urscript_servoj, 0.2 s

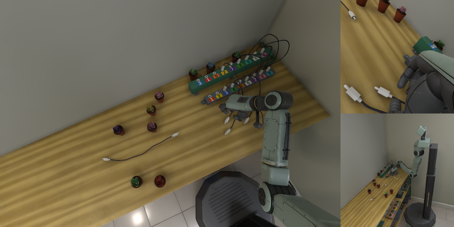R joints 32 8 106 31 -97 -49, 517 -144 28, -8 4 -100, 90 44 -5, 14, tips 22 33 129, 23 80 130, 8 53 89, -13 48 80. Torso joints 691. Base. Camera 347 191 840, 38 -8 -92, -45 -88 -11
servoj([0.5669, 0.1325, 1.8581, 0.5354, -1.6855, -0.8477])
rq_move(225)
set_thumb([0.022, 0.033, 0.129])
set_index([0.023, 0.080, 0.130])
set_middle([0.008, 0.053, 0.089])
set_ring([-0.013, 0.048, 0.080])
set_torso([0.691])
set_base([0.000, 0.000, 0.0000])

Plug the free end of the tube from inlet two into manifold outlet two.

servoj([0.5205, 0.1256, 1.8555, 0.4794, -1.6951, -0.8241])
rq_move(224)
set_thumb([0.023, 0.033, 0.129])
set_index([0.023, 0.080, 0.131])
set_middle([0.008, 0.053, 0.090])
